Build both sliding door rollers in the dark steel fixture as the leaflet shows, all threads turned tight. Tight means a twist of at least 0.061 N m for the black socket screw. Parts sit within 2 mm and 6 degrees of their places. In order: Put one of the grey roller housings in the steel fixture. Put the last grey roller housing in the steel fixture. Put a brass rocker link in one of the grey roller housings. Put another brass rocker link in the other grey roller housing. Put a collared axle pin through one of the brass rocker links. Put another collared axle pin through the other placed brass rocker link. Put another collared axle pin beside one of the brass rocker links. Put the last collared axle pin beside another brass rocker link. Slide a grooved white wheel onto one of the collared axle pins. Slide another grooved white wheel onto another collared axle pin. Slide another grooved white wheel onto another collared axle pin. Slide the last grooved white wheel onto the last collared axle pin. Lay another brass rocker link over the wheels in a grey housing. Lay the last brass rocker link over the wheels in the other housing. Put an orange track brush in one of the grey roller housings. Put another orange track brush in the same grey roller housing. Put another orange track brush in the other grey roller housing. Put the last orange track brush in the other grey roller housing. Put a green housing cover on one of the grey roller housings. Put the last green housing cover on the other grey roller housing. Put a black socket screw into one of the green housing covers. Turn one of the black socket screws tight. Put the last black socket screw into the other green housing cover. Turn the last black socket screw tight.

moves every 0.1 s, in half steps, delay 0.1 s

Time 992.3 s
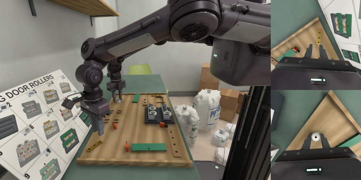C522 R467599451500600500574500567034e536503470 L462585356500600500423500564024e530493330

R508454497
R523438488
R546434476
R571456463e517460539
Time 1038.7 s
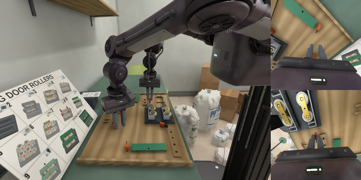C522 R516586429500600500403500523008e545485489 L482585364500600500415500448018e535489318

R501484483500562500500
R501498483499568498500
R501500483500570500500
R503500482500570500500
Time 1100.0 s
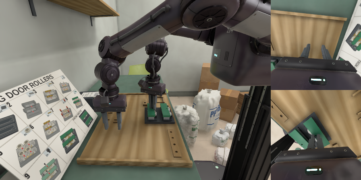C522 R518588405500600500423500564007e538491471 L475585362500600500400500506040e533487323

R500500500500614500500e499502498
R501500502501612502500e499504498
R501502502501612502500e499502498
R501502502500614500500e499504498
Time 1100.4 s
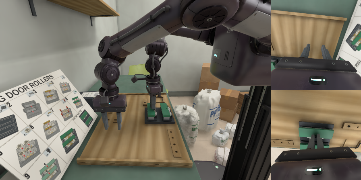C522 R518588405500600500500500600007e538491471 L475585362500600500400500506040e533487323

R499500503500614500500e499504498
R499500503501614502500e499504498
R501502502501614502500e500500496
R501502502500612500500e499502498
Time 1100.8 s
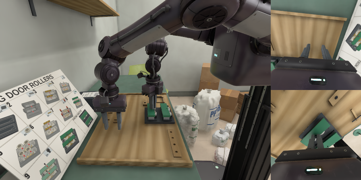C522 R518588405500600500577500564007e538492471 L475585361500600500400500506040e533487323

R499500503500612500500e499502498
R501500502500614500500e499504498
R502500503500614500500e500502500
R502500503500612500500e500500500
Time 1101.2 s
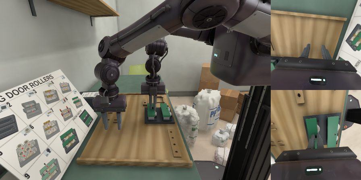C522 R518588405500600500598500482007e537492471 L475585361500600500400500506040e533487323

R502500503500612500500e500500496
R502500503500614500500e499504498
R501500502500606500510
R503500501500564500507
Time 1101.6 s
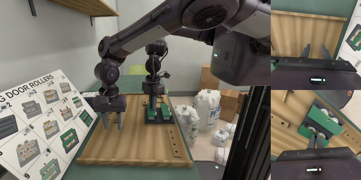C522 R518589405500600500549500413007e538491471 L475585361500600500400500506040e533487323

R503500501500520500500
hold
R503500501500500500500
hold
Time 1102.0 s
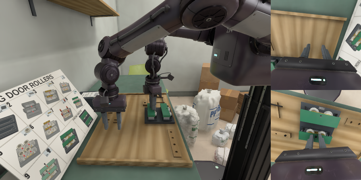C522 R518589406500600500523500403017e537494472 L475585362500600500400500506040e533487323

hold
hold
R503498501500450500500
R503500501500402500500e503474489
R503500501500388500500
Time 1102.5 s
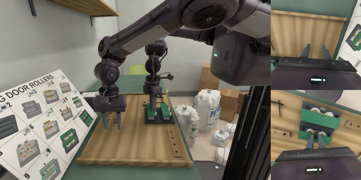C522 R518589405500600500537500407014e537493471 L475585362500600500400500506040e533487323

R501498502500388500500e504470483
R501498502498388501500
R501498502498388501500
R503498501500386500500e506470480
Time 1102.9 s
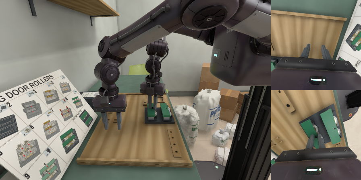C522 R518589405500600500595500468014e538486469 L475585361500600500400500506040e533487323

R503498501500386500500
R503498501500388500500e508468479
R503500501500388500500
R503498501500386500500
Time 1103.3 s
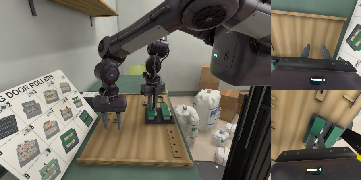C522 R518589405500600500585500553014e540479464 L475585361500600500400500506040e533487323

R501498502498388501500e513470475
R501498502498388501500
R504498502500388500500e506486487
R503498501500388500500e500500496
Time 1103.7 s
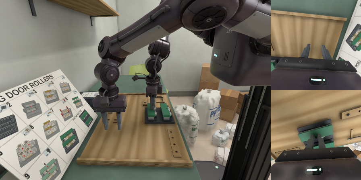C522 R518589405500600500514500599014e543472459 L475585361500600500400500506040e533487323

R501500502500386500500e500500496
R501500502498386501500e499502498
R503498501498388501500e497506502
R503498501500388500500e497504499
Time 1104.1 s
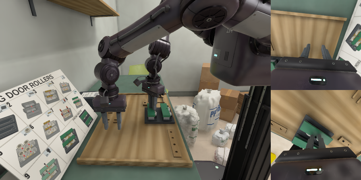C522 R518589405500600500433500574014e543471459 L475585361500600500400500506040e533487323

R503500501500386500500e498504497
R501500502500386500500e497506499
R501498502500388500500e499504498
R501498502500388500500e500500496
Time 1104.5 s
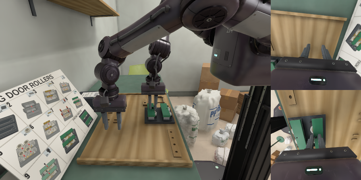C522 R518589405500600500400500496014e543471459 L475585361500600500400500506040e533487323

R504500502500386500500e497504499
R503500501500386500500
R503498501500396500486
R503498501500436500500
